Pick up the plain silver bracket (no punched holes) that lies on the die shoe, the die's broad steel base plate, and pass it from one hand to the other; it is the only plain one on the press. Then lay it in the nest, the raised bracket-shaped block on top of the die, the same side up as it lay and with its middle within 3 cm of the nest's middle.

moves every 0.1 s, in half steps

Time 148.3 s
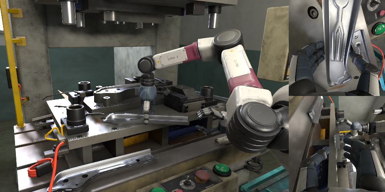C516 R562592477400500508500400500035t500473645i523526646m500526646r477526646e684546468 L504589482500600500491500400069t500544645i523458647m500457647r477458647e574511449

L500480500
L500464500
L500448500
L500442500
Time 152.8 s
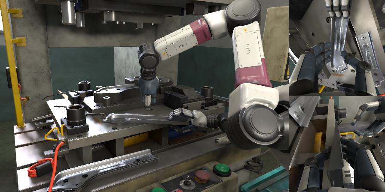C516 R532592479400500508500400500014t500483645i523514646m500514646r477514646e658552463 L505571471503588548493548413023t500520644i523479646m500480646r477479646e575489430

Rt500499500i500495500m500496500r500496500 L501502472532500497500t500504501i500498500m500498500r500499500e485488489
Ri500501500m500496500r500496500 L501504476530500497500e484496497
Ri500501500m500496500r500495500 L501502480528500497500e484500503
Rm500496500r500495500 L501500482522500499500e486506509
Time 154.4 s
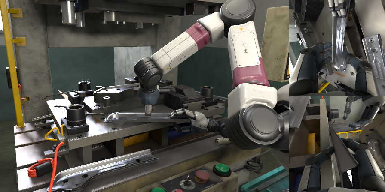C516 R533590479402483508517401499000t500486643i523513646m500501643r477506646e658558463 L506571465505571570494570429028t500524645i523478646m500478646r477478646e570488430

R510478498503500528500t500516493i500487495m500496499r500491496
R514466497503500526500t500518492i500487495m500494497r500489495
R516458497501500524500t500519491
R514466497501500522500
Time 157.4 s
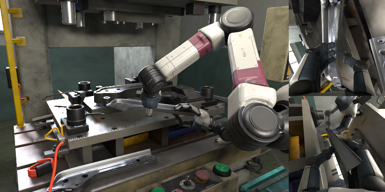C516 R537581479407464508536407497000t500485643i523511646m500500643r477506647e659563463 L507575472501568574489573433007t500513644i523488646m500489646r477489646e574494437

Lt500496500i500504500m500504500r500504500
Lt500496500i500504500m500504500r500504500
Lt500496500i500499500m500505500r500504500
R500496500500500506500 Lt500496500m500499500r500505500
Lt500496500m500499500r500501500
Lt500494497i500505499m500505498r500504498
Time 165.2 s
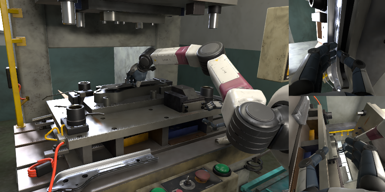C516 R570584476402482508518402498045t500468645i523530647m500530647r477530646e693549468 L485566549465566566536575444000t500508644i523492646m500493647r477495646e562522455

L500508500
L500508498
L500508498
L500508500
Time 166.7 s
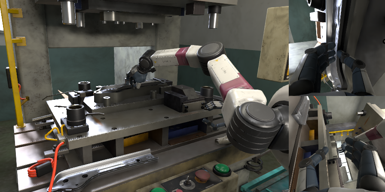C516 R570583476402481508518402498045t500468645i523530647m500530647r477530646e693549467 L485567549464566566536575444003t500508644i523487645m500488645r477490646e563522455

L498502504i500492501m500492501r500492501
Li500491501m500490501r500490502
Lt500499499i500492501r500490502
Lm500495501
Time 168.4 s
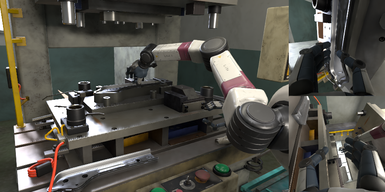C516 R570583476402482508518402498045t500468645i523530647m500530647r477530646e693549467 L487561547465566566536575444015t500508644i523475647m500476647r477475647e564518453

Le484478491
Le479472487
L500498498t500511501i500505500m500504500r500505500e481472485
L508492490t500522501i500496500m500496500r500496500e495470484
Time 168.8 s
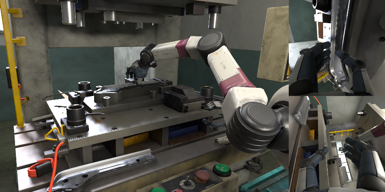C516 R570584476402482508518402498045t500468645i523530647m500530647r477530646e693549468 L487561547465566566536575444015t500510644i523476647m500476647r477476647e561513450

L515480475t500524501i500491500m500491500r500491500
L526466457t500519501m500490500
L533462442498500502500t500511500
L543468430
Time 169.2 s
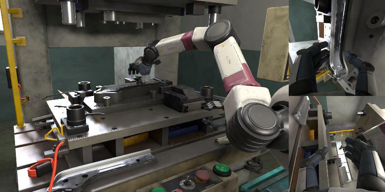C516 R570583476402481508518402498045t500468645i523530647m500530647r477530646e693549468 L492555538465566566536575444046t500532645i523468647m500468647r477468647e567502444

L548476420
L552480416
L552480416
L547484426
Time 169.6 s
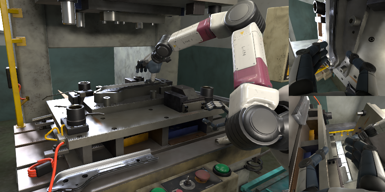C516 R570583476402481508519402498045t500468645i523530647m500530647r477530646e693549468 L503550521464566566535575444050t500535645i523467647m500467647r477467647e579489430

L528492453
L509498482
L500502498
hold
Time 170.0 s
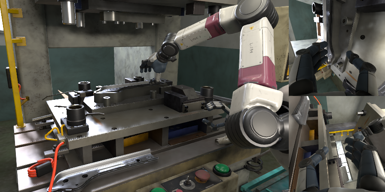C516 R570584476402482508518402498045t500468645i523530647m500530647r477530646e693549468 L506549515464566566535575444050t500535645i523467647m500467647r477467647e582486425

hold
hold
hold
hold
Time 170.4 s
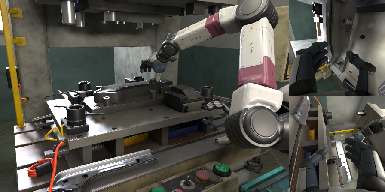C516 R570583476402482508518402498045t500468645i523530647m500530647r477530646e693549468 L506549515464567566536575444050t500535645i523467647m500467647r477467647e582486425

hold
hold
L500500500
hold
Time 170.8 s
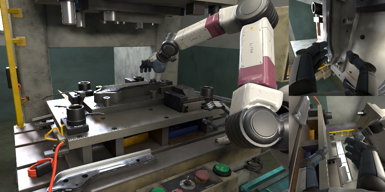C516 R570583476402482508518402498045t500468645i523530647m500530647r477530646e693549468 L506549515464567566536575444050t500535645i523467647m500467647r477467647e582486425

hold
hold
hold
hold
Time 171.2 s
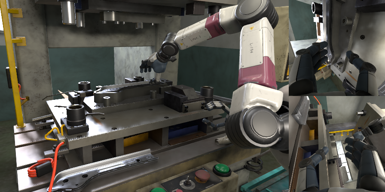C516 R570583476402482508518402498045t500468645i523530647m500530647r477530646e693549468 L506549515464567566536575444050t500535645i523467647m500467647r477467647e582486425

done
